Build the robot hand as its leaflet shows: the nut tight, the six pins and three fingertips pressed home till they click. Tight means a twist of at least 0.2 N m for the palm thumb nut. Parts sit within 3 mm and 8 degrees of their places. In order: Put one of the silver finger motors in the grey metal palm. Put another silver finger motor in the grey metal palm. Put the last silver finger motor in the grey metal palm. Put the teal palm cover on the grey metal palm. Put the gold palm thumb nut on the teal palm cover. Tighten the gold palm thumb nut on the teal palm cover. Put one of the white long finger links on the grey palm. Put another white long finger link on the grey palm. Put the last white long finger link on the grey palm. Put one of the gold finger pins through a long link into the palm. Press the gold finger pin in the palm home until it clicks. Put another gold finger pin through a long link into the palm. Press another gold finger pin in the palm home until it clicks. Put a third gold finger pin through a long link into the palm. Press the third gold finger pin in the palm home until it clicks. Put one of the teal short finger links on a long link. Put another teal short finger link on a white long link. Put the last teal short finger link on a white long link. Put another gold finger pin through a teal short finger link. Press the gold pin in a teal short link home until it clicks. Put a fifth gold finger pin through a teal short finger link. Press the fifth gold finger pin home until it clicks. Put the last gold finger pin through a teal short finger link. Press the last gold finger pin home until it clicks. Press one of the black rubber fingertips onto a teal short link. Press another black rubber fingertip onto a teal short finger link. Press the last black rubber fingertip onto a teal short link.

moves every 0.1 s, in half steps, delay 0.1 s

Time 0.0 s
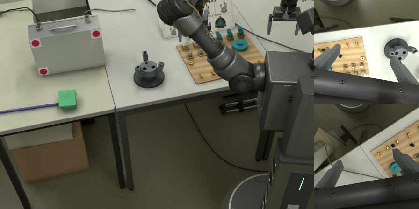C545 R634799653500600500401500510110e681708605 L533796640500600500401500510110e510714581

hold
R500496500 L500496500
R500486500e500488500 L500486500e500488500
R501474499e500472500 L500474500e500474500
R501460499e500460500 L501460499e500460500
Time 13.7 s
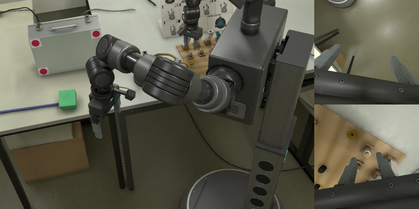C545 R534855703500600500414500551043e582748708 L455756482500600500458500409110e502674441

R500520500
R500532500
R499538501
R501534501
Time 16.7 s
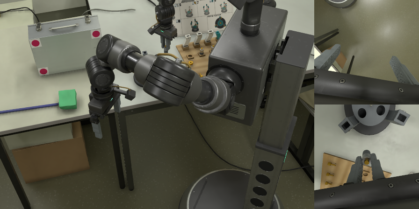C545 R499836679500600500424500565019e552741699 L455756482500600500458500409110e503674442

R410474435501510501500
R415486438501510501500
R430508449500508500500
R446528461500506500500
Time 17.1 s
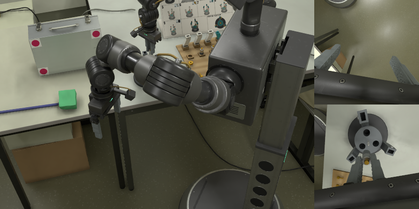C545 R481832666500600500429500570019e535739687 L454756482500600500458500409110e503674442

R468546478501504501500
R487550490
R496540499
R500528500
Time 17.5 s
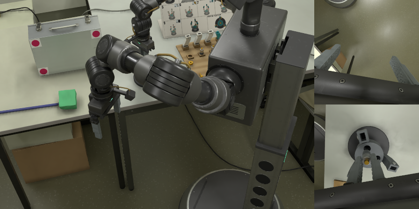C545 R475841662500600501431499572019e527745680 L454756482500600500458500409110e503674442

hold
hold
R500500500
hold
hold
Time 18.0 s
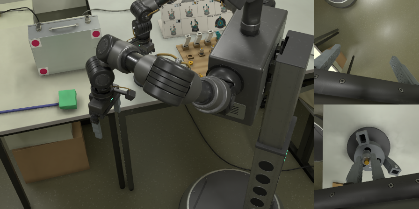C545 R475843662499600501431499572019e526748679 L455756482500600500458500409110e503674442

R500502503
R499506501
R499508501499500499500
R497510500
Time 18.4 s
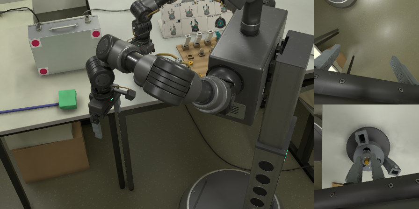C545 R474844662499600501431499572019e526748679 L455756482500600500458500409110e503674442

R499510501
R500510500
R500510500
R500510500
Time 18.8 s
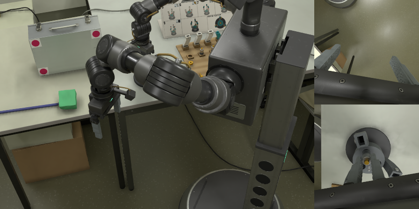C545 R474846662500600500431500572019e526750678 L454756482500600500458500409110e503674442

R500510500
R500510500
R500512500
R500512500
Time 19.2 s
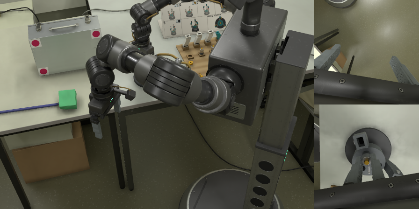C545 R474848662500600500431500572019e525751678 L455756482500600500458500409110e503674442

R500510500
R500510500
R500510500
R500510500
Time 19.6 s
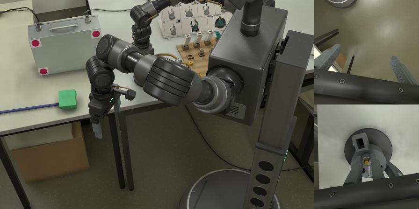C545 R474851662500600500431500572019e525753677 L455756482500600500458500409110e503674442

R500510500
R500510500
R500510500
R500508500
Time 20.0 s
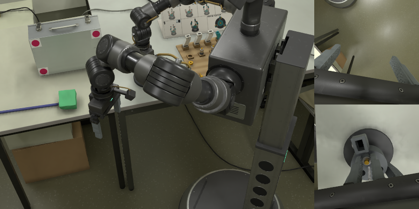C545 R474853662500600500431500572019e525754677 L455756482500600500458500409110e503674442

hold
hold
R500504500500500500515
hold
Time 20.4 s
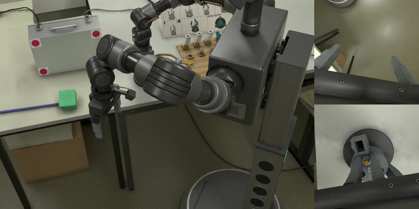C545 R474854662500600500431500572019e525755677 L455756482500600500458500409110e503674442

hold
hold
hold
hold
hold
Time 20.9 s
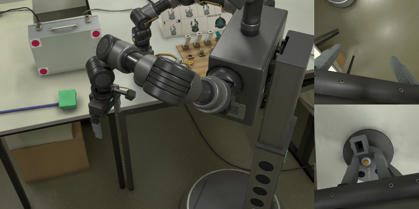C545 R474854662500600500431500572033e525755677 L455756482500600500458500409110e503674442

hold
R503492500
R503478500
R501458501
R507444504500502500500
R523440514e520454528
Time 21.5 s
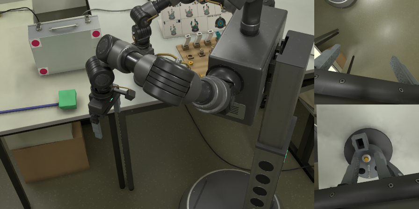C545 R474850662500600500431500572034e526752678 L454756482500600500458500409110e503674442

R541446526500504500508
R567464543500506500500
R586486555499510499500
R602502565499512499500
